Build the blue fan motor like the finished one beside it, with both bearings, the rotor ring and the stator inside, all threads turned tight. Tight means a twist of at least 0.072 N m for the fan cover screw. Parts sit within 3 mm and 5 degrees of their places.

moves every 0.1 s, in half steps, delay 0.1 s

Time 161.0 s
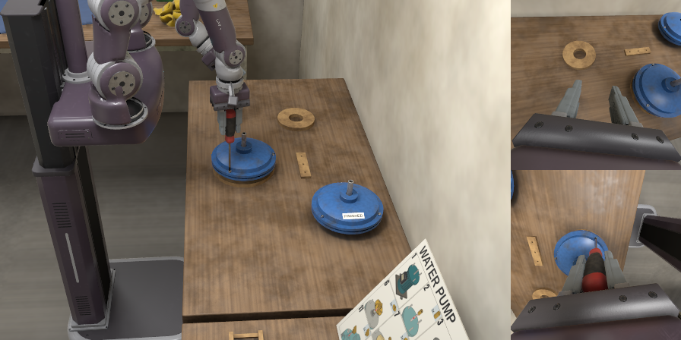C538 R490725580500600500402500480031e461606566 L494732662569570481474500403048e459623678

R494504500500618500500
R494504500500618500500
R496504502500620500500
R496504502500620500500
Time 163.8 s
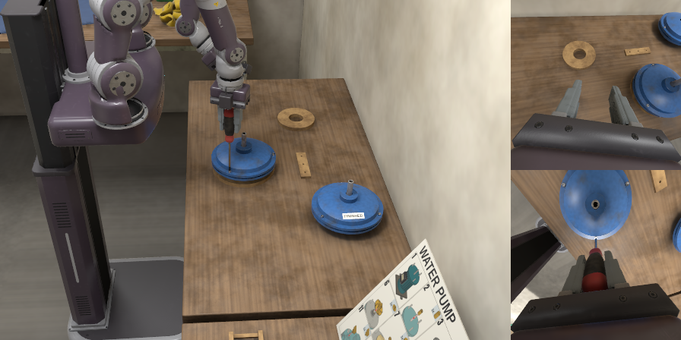C538 R490725582500600500598500482031e461606567 L494732662569570481474500403048e459623678

R494498497501378501500
R494498497501380501500
R494498497500380500500
R494498495500380500500
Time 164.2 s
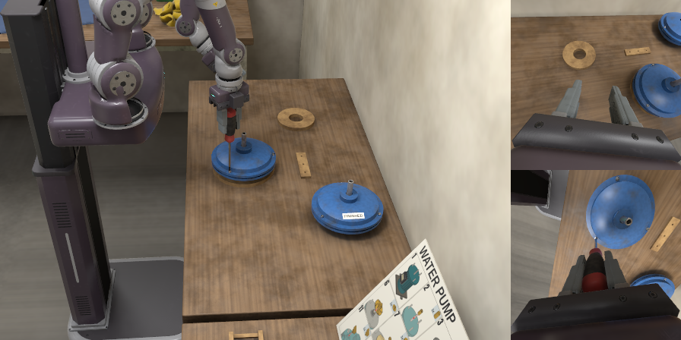C538 R489725582500600500576500565031e461606567 L494732662569570481474500403048e459623678

R494498495501378501500
R497498494501378501500
R497500494501380501500
R498498493501382499500
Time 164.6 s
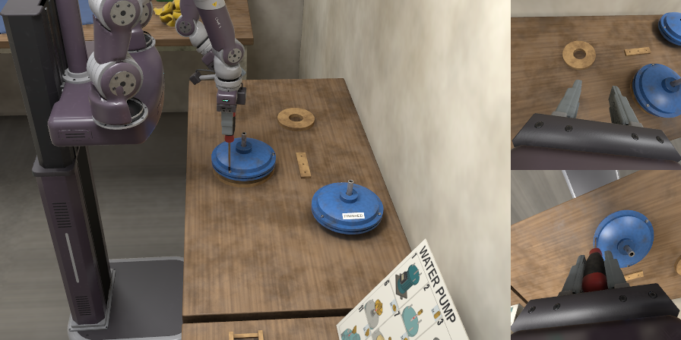C538 R489725582500600500498500600031e461606566 L494732662569570481474500403048e459623678

R498498493501380499500
R500498494500380500500
R501498496500378500500
R503498497500378500500
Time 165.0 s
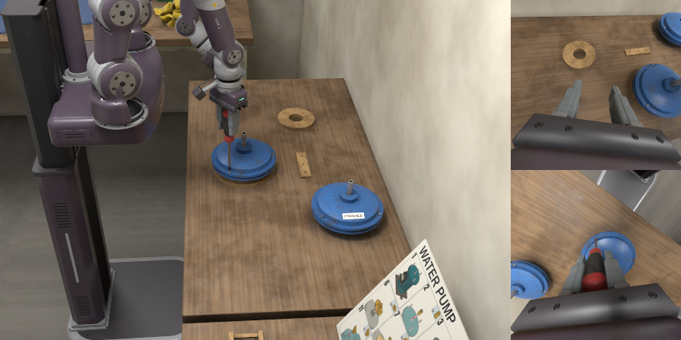C538 R489725581500600500421500562031e461605566 L494732662569570481474500403048e459623678

R503498497500378500500
R503498497500380500500
R501500499500380500500
R501500499501378501500
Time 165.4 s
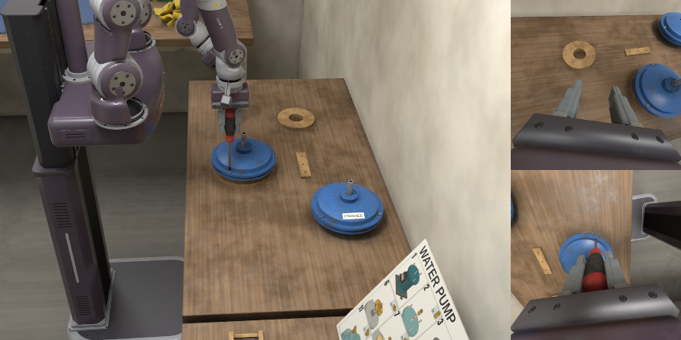C538 R490725580500600500402500478031e462606566 L494732662569570481474500403048e459623678

R501498499503386500500
R499502499501428499500
R499504499500482500500
R496504499500544500500
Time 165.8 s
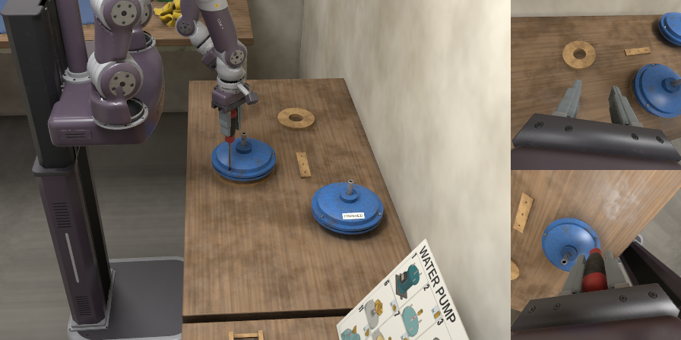C538 R490726581500600500435500424031e462606566 L494732662569570481474500403048e459623678

R494502497500592500500
R493502496500614500500
R494502497500620500500
R493502499499620501500
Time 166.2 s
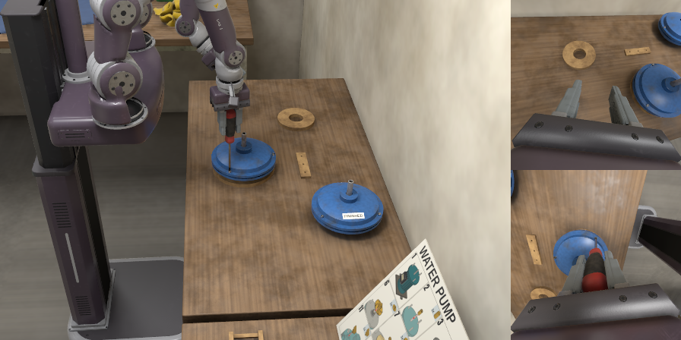C538 R490726580500600500402500479031e462606566 L494732662569570481474500403048e459623678

R494502500499620501500
R494502500500620500500
R494502500500620500500
R496502502500622500500
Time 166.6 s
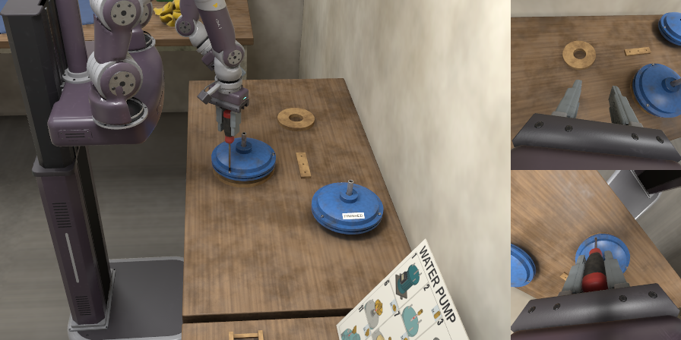C538 R489726581500600500421500561031e462606566 L494732662569570481474500403048e459623678

R497502503500620500500
R497502503500620500500
R499502501500622500500
R499502501500620500500
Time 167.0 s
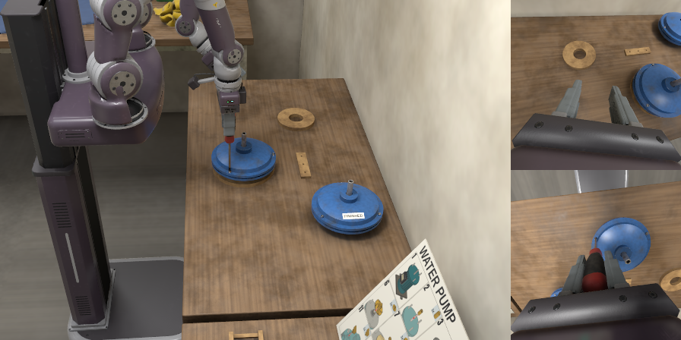C538 R489726582500600500495500600031e462606567 L494732662569570481474500403048e459623678

R500502500500622500500
R501502501500622500500
R501502501500620500500
R501502499499620499500
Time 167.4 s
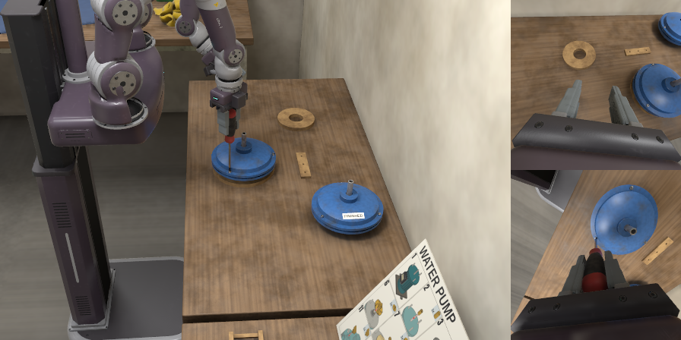C538 R489726582500600500573500568031e462606567 L494732662569570481474500403048e459623678

R501502499499620499500
R503502497500622500500
R501502496500622500500
R501502496499622499500
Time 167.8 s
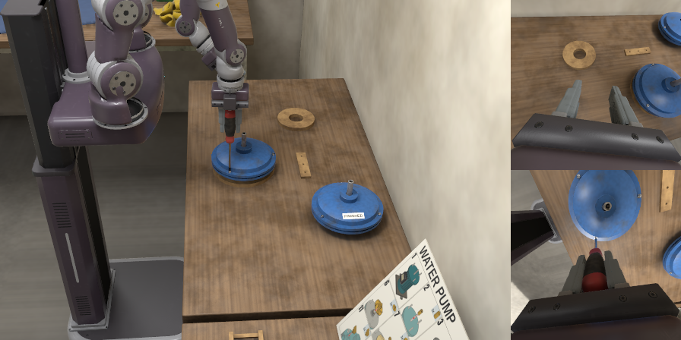C538 R490726582500600500599500487031e462606567 L494732662569570481474500403048e459623678

R500502494499612499500
R498502496499572499500
hold
R499502499500506500500
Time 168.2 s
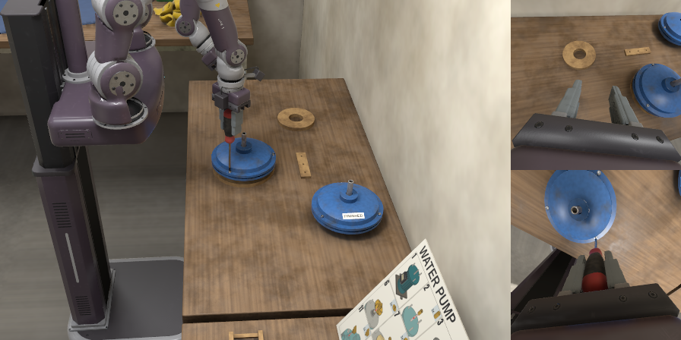C538 R490726582500600500572500431031e463606567 L494732662569570481474500403048e459623678

hold
hold
R497498497500494500500
R497494497500484500500
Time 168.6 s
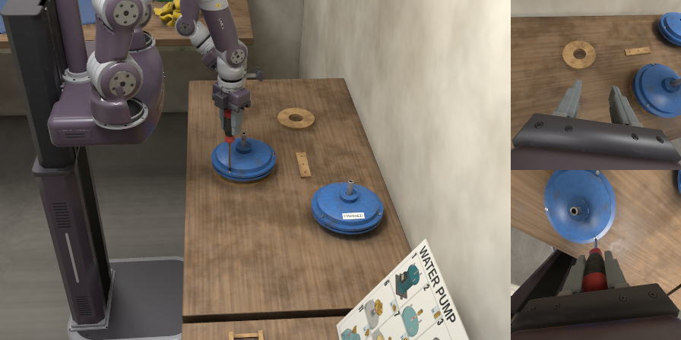C538 R490726582500600500572500431031e463606567 L494732662569570481474500403048e459623678

R497492500500458500500
R497496500500430500500
R494498500500406500500
R494500500500388500500
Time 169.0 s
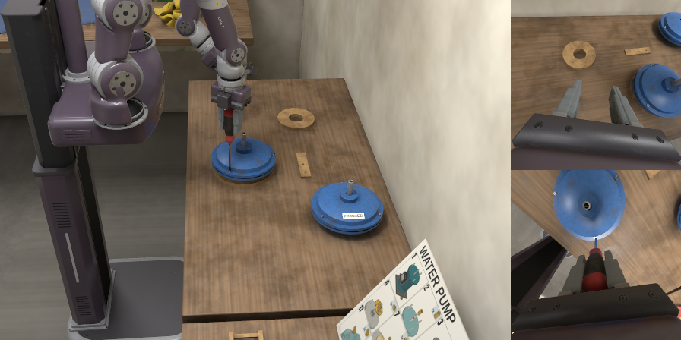C538 R490725582500600500589500455031e462606567 L494732662569570481474500403048e459623678

R493500499501380501500
R494498497501380501500
R494498497503380500500
R494498497501378501500
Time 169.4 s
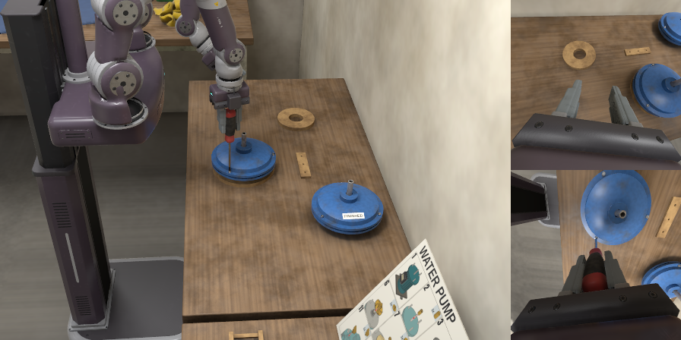C538 R489725582500600500588500547031e462606567 L494732662569570481474500403048e459623678

R494498495500380500500
R496498496500378500500
R497498494501382501500
R497498494501380501500
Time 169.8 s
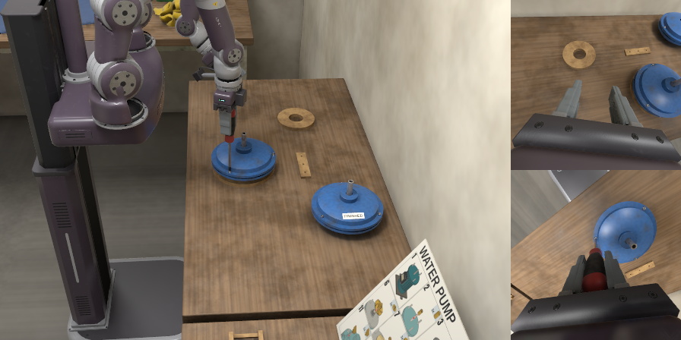C538 R489725582500600500519500598031e461605567 L494732662569570481474500403048e459623678

R498498493500380500500
R498498493500378500500
R500498494500378500500
R500498494500378500500
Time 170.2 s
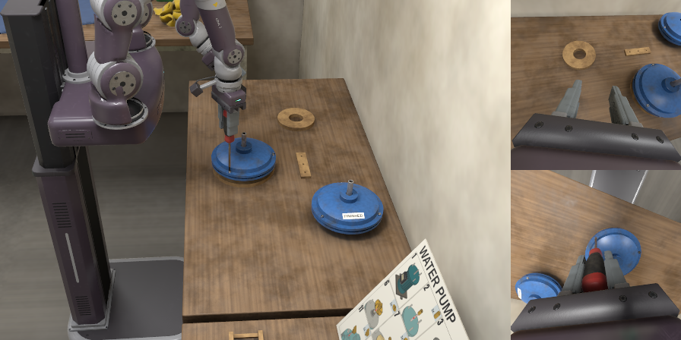C538 R489725581500600500446500584031e462605566 L494732662569570481474500403048e459623678

R501498496501380499500
R500500497501380501500
R501500499501380501500
R503498497500378500500
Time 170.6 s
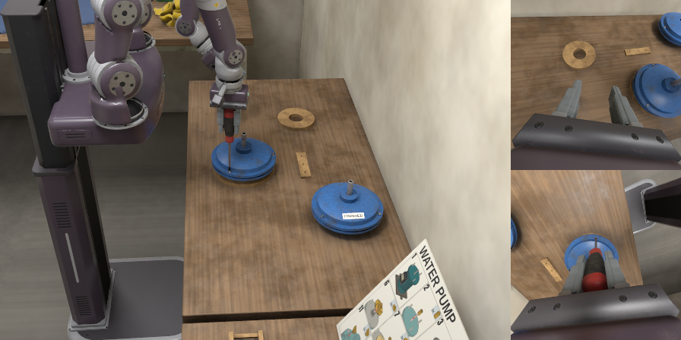C538 R489725580500600500401500511031e462605566 L494732662569570481474500403048e459623678

R501498499500378500500
R501498499501386499500
R500502500501430499500
R499506499500482500500
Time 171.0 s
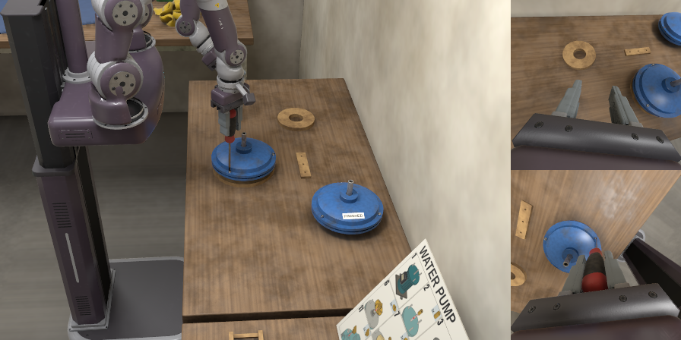C538 R490725580500600500428500431031e462606566 L494732662569570481474500403048e459623678

R497504497500544500500
R496502496500592500500
R494502497500614500500
R494502497499620501500
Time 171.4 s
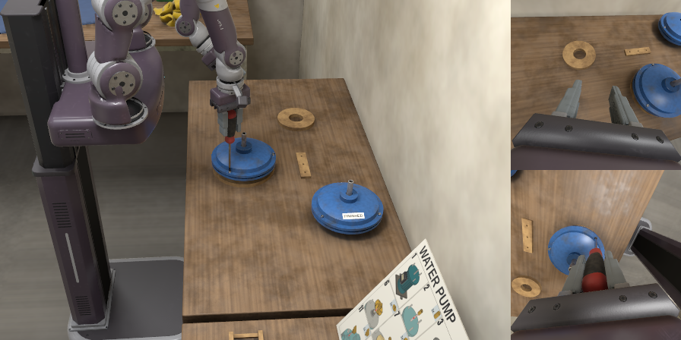C538 R490726580500600500415500448031e463606566 L494732662569570481474500403048e459623678

R493502499499622501500
R493502499500620500500
R494502500500620500500
R494502500500620500500
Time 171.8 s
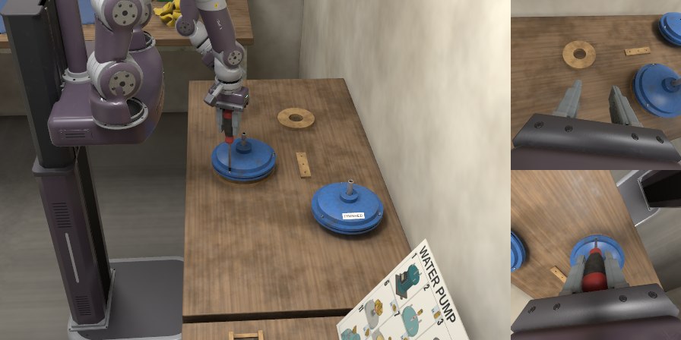C538 R489726581500600500405500532031e462606566 L494732662569570481474500403048e459623678

R496502502500622500500
R497502503500620500500
R497502503500620500500
R499502501500622500500
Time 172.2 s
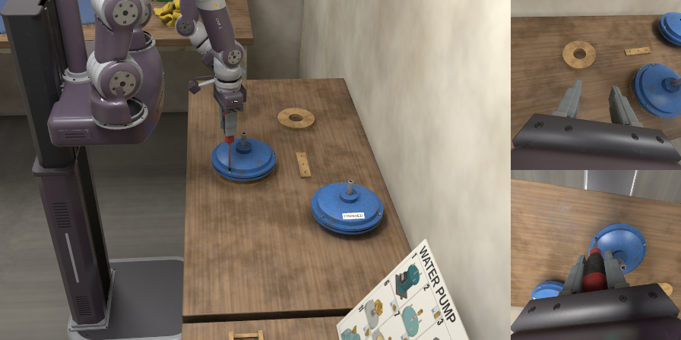C538 R489726581500600500473501596031e462606567 L494732662569570481474500403048e459623678

R499502501500620500500
R500502500500622500500
R500502500501620499500
R500502500500620500500
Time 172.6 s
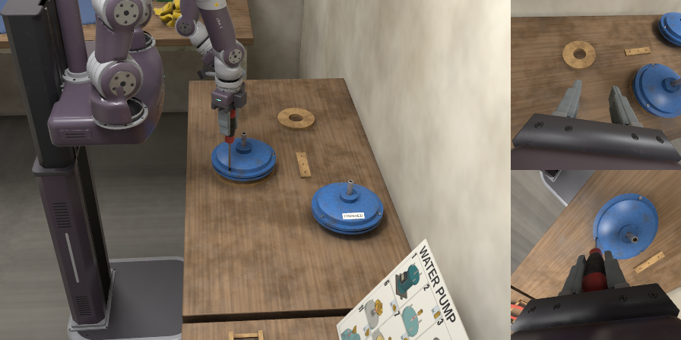C538 R489726582500600500557500582031e462606567 L494732662569570481474500403048e459623678

R503502500500622500500
R503502500500620500500
R501502499499620499500
R503502497499620499500
